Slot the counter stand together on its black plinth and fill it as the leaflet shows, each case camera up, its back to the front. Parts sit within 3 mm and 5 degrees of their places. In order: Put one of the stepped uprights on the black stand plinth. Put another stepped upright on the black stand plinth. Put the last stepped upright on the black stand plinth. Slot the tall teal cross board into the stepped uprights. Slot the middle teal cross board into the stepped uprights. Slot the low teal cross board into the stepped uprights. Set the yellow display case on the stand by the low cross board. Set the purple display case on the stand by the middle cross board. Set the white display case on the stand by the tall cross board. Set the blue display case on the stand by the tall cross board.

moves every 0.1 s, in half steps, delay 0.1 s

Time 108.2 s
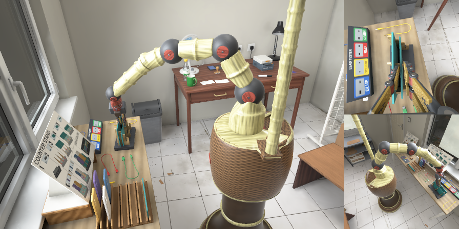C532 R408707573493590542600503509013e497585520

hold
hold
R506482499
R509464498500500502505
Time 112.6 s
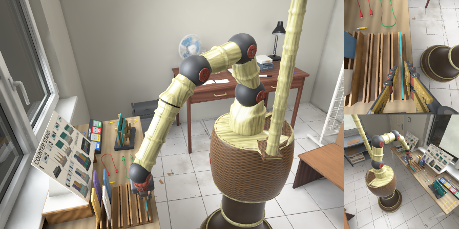C532 R455728444491591541598500522018e517584453

R501502504
hold
hold
R502496502500500500482
hold
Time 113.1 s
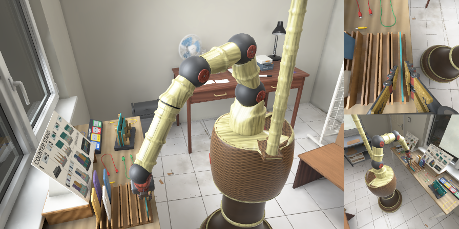C532 R455729444491591541598500522018e517585453

hold
hold
hold
hold
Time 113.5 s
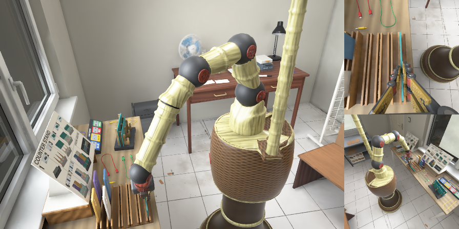C532 R455729444491591541598500522005e517585453

hold
hold
hold
hold
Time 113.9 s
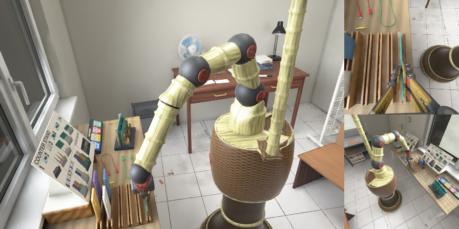C532 R455729444491591541598500522004e517585453

hold
hold
R501496504
R501496506
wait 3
R504470501
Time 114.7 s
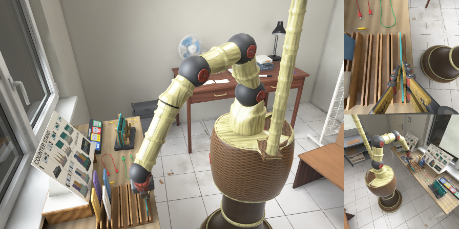C532 R455728445491591541598500522004e517584454

R502440502
R498416512
R493408525500502500500
R484412546
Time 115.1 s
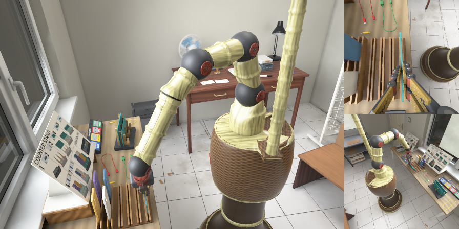C532 R455716446490591541597501522004e521574458

R474424566500504498500
R466446585
R462462595502504500500
R464478599502504500500
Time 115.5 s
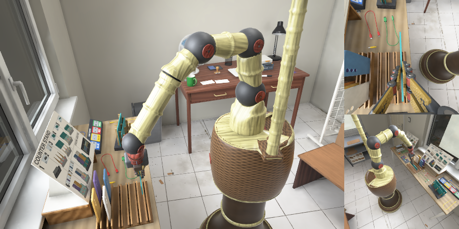C532 R449702461492591540598500520004e521566468

R464486599502504500500
R464492599502504500500
R463496601
R461496601502504502500
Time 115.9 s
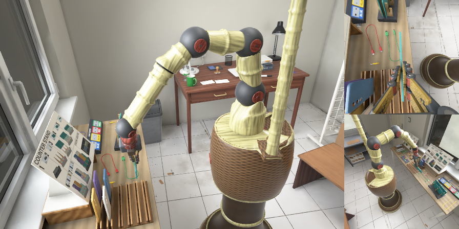C532 R440700482494591541599499517004e517565478

R463498601
R463498601502504500500
R461496601
R459496600500504502500
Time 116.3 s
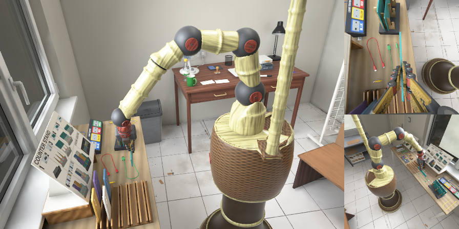C532 R432700504495591541599499514004e511567488

R461498601500504502500
R463496601
R464496599502502500500
R462496599502504500500
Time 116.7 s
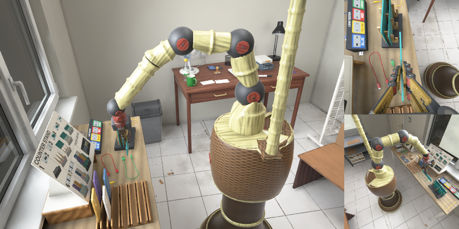C532 R424700525496591541599499512004e506569498

R464498595
R469498582502502502500
R476496563502502502500
R487496538
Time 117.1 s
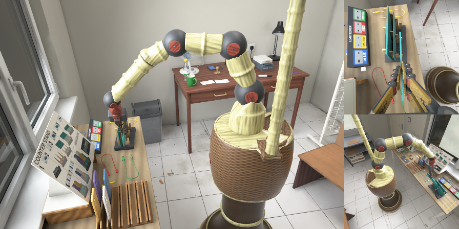C532 R416700544497591541600499509004e501573506

R492496521
R499498508
hold
hold
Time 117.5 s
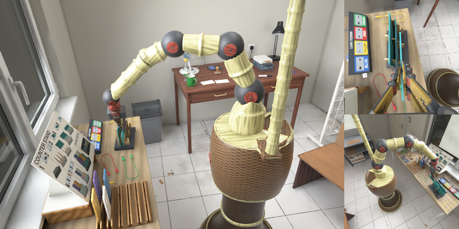C532 R414700548497591542600499509004e500574508

hold
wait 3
R502496498
hold
hold
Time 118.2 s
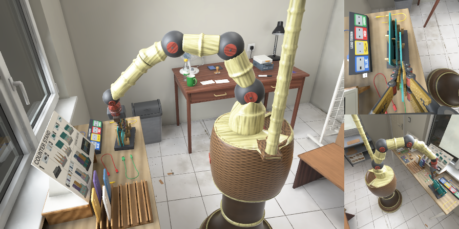C532 R414700548497591542600499509004e500574508

hold
R502498521499500506500
R504498545498500512500
R506498568497500516500
R504498580498502520500
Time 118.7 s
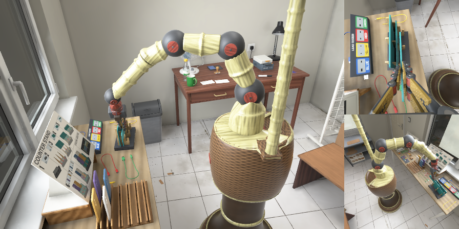C532 R414701554492591541599504509004e503573512

R501498584498502522500
R503500574498500520500
R504502556499500514500
R504506535501500508500
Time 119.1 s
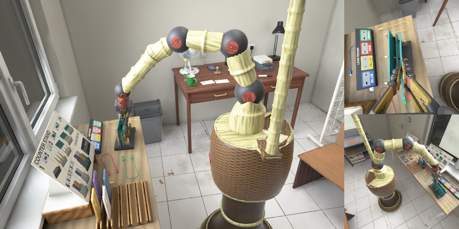C532 R415701571480590539598519508004e507572520

R501508516501500504500
R501506504
R502502498
Re516532493
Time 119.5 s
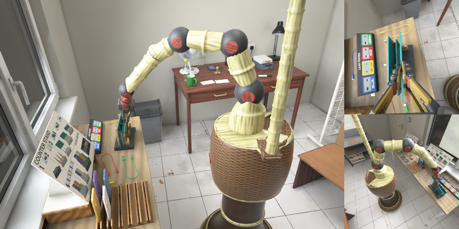C532 R415703575477589539597521508004e507574521

hold
hold
hold
R503500496
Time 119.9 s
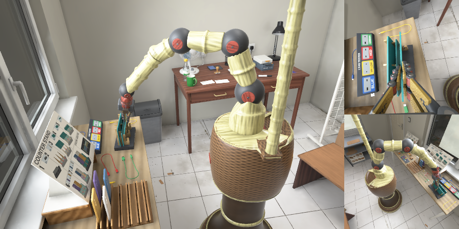C532 R415703574477589540597521508004e507575521

R503502496
R503502496
R503502496
R502502498
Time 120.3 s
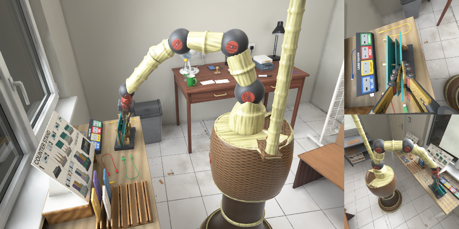C532 R415704574477589540597521508004e507575521

R502502498
R502502498
R502502498
R502502498500498502500
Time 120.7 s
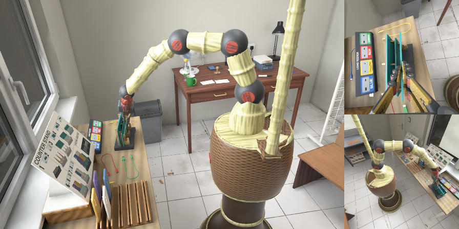C532 R415706574477589540597521508004e507576521

R502504500
hold
R502498500500500500500
hold
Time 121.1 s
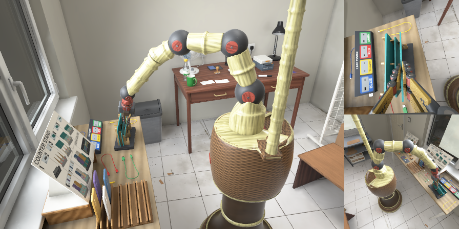C532 R415707574476589539597522509004e507576521

hold
R502510498
R502526500
R502536500
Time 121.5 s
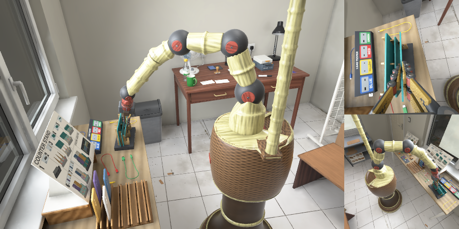C532 R415709574477589539597522509004e506579522

R500534500
R502528500
R504522501
R504514501
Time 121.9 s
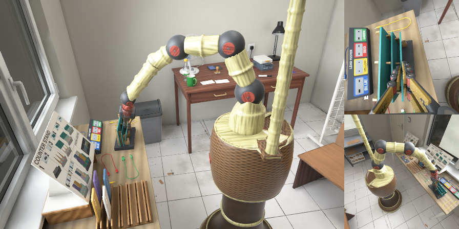C532 R415716574477589539597521509004e504583522

R504510501
R502504500
hold
hold
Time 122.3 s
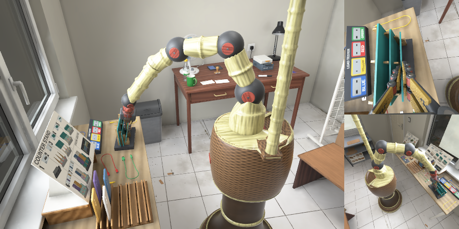C532 R415718574476589539597522509004e503584522

hold
R504498501500500500510
R504498501500500500507
hold
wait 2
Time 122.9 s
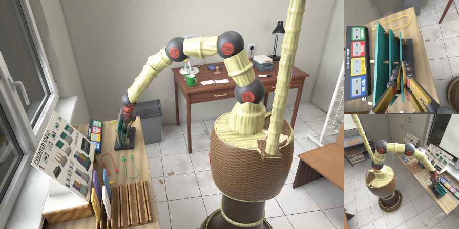C532 R415719574476589539597522509006e503584523

hold
hold
hold
hold
hold
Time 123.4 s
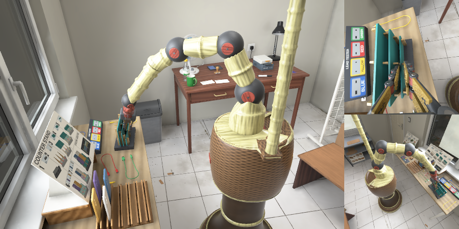C532 R415719574476589539597522509013e503585523

R500494498
hold
hold
hold
R507476497
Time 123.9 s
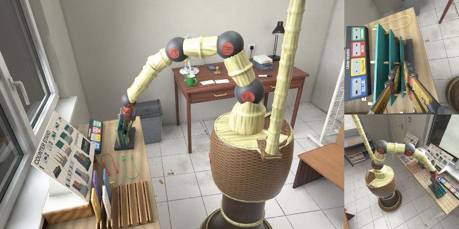C532 R415718574476589539597522509013e503584522

R511454498500500500511
R512430500
R515422497
R509414485502500498500
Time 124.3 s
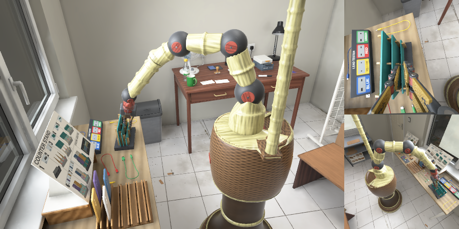C532 R417706574476589539597522509013e508575521

R502416466
R497432436505500497500
R496456412507500495500
R494474397507498495500
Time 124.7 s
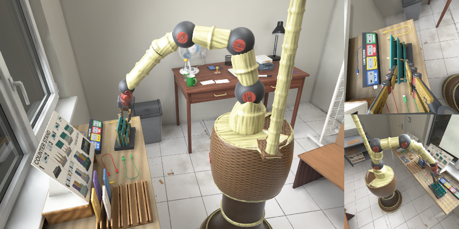C532 R417692562477588542597520510024e512566513

R495484393507498497500
R497492396507498497500
R496494398507498497500
R496496398507498495500
